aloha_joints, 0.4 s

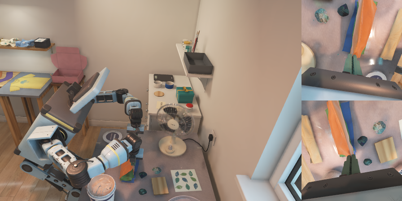R joints 137 48 -91 95 -75 90 -43, 555 -245 140, 0 16 -99, 100 0 0, 2. L joints 132 8 -85 78 -81 89 -20, 545 -42 132, -1 -16 -99, -100 1 1, 3. Torso joints 271. Base. Camera 631 -1145 1129, 0 86 -52, 100 3 6
[2.303, 0.138, -1.487, 1.361, -1.422, 1.546, -0.341, 0.03, 2.393, 0.841, -1.597, 1.653, -1.315, 1.572, -0.746, 0.02, 0.271, 0.000, 0.000, 0.000]

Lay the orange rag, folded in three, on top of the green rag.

[2.283, 0.123, -1.498, 1.317, -1.437, 1.533, -0.374, 0.04, 2.393, 0.812, -1.623, 1.589, -1.316, 1.555, -0.787, 0.03, 0.272, 0.000, 0.000, 0.000]
